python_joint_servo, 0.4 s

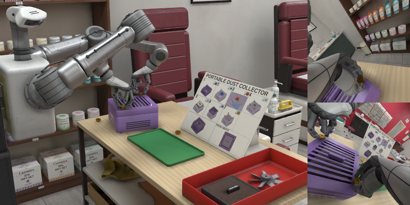R joints 117 29 -99 111 -96 86 -43, 480 8 135, 0 1 -100, 84 -54 -1, 18, tips 16 34 134, 25 68 135, 7 67 135, -11 45 62. L joints 102 29 -111 47 -63 112 -13, 665 147 139, 1 0 -100, 73 -68 0, 23, tips 15 -31 134, 25 -70 135, 7 -70 135, -11 -47 60. Torso joints 646. Base. Camera -277 -1427 669, 52 80 -31, 84 -55 -1
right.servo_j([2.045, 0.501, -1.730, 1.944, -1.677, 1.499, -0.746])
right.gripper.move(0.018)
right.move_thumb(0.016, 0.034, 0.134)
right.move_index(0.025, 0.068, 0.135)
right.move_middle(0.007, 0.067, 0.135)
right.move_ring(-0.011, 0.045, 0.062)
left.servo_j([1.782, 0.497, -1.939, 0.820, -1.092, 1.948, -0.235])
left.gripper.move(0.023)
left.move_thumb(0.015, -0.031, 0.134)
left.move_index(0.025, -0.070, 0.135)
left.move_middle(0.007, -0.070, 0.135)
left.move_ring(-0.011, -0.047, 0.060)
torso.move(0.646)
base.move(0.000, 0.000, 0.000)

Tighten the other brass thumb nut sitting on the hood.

right.servo_j([1.990, 0.381, -1.777, 1.602, -1.248, 1.732, -0.199])
right.gripper.move(0.002)
right.move_thumb(0.017, 0.047, 0.130)
right.move_index(0.024, 0.061, 0.133)
right.move_middle(0.007, 0.062, 0.133)
right.move_ring(-0.011, 0.046, 0.061)
left.servo_j([1.650, 0.569, -1.833, 0.685, -0.736, 1.924, 0.536])
left.gripper.move(0.028)
left.move_thumb(0.015, -0.028, 0.134)
left.move_index(0.025, -0.073, 0.135)
left.move_middle(0.007, -0.072, 0.135)
left.move_ring(-0.011, -0.045, 0.065)
torso.move(0.645)
